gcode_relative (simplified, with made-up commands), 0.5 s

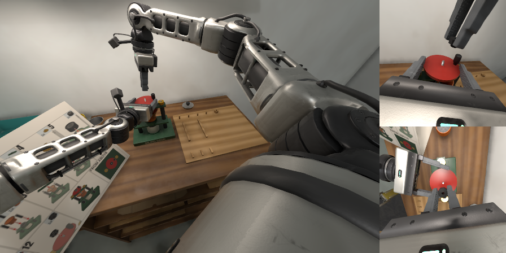R 565 -259 262, 7 19 -98, 94 -35 0, 22. L 564 -244 199, 64 -75 -17, -76 -65 0, 81. Base. Head -44 44. Camera 99 -57 501, 52 -50 -69, -70 -72 0

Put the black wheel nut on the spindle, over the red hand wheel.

T1 G91 G1 X3.9 Y10.5 Z1.4 A0.3 B-0.2 C2.2 S0.0
T2 G91 G1 X0.0 Y0.0 Z0.0 A0.0 B0.0 C0.0 S60.4
